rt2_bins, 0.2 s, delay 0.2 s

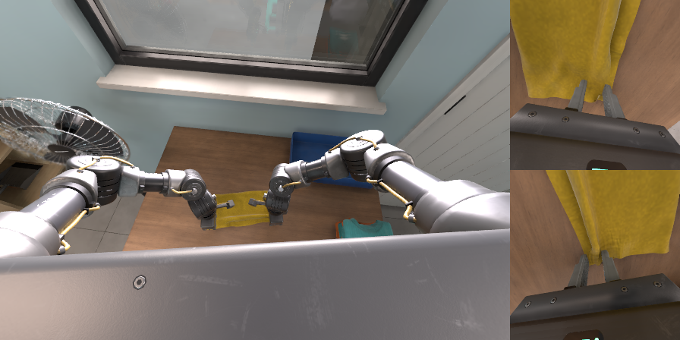R 349 -91 14, 0 0 -100, 100 0 0, 25. L 346 153 14, -1 0 -100, -100 0 1, 30. Base. Camera 115 -4 855, 48 -3 -88, -6 -100 0

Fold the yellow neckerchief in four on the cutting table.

0 128 128 133 128 128 128 197 128 128 133 128 128 128 184 128 128 128
